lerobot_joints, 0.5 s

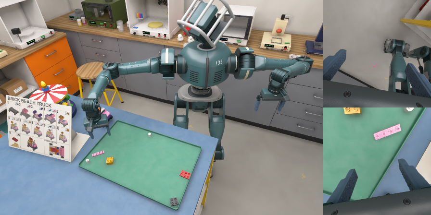R joints 88 83 -88 81 -90 90 -19, 408 -561 97, -1 0 -100, 30 -95 0, 77. L joints 133 96 -119 144 -81 102 -130, 249 328 148, 0 1 -100, 0 -100 -1, 110. Torso joints 385. Base. Camera 1112 -154 906, -75 -8 -66, -6 100 -5
{"right_j1.pos": 87.9, "right_j2.pos": 82.6, "right_j3.pos": -88.5, "right_j4.pos": 81.3, "right_j5.pos": -90.4, "right_j6.pos": 89.8, "right_j7.pos": -18.6, "right_grip.pos": 70, "left_j1.pos": 133.0, "left_j2.pos": 96.2, "left_j3.pos": -118.8, "left_j4.pos": 144.2, "left_j5.pos": -81.5, "left_j6.pos": 101.7, "left_j7.pos": -130.0, "left_grip.pos": 100, "t1.pos": 385.2, "forward.pos": 0.0, "left.pos": 0.0, "turn_left.pos": 0.0}

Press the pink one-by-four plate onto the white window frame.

{"right_j1.pos": 86.0, "right_j2.pos": 70.3, "right_j3.pos": -92.7, "right_j4.pos": 62.1, "right_j5.pos": -89.1, "right_j6.pos": 83.6, "right_j7.pos": -33.3, "right_grip.pos": 70, "left_j1.pos": 132.9, "left_j2.pos": 96.3, "left_j3.pos": -118.9, "left_j4.pos": 144.3, "left_j5.pos": -81.7, "left_j6.pos": 101.7, "left_j7.pos": -130.1, "left_grip.pos": 100, "t1.pos": 385.9, "forward.pos": 0.1, "left.pos": -0.2, "turn_left.pos": 0.0}
